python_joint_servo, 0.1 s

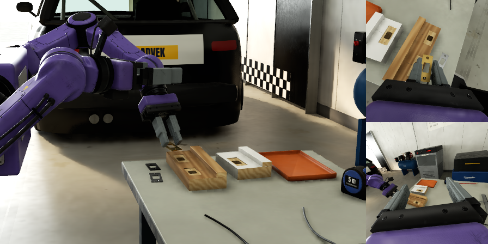R joints 139 125 75 144 95 48 -22, 411 -308 1148, 85 52 -7, 52 -85 1, 94. L joints 120 43 60 116 103 37 -18, 484 13 929, 23 -62 -75, -94 -34 -1, 27. Torso joints 657. Camera 267 -1461 1316, 16 96 -22, 99 -16 1
right.servo_j([2.422, 2.189, 1.314, 2.511, 1.652, 0.846, -0.383])
right.gripper.move(0.094)
left.servo_j([2.096, 0.747, 1.043, 2.031, 1.790, 0.642, -0.321])
left.gripper.move(0.027)
torso.move(0.657)

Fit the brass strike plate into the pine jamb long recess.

right.servo_j([2.422, 2.190, 1.314, 2.510, 1.653, 0.847, -0.384])
left.servo_j([1.962, 0.802, 1.138, 1.897, 1.963, 0.825, -0.819])
left.gripper.move(0.000)
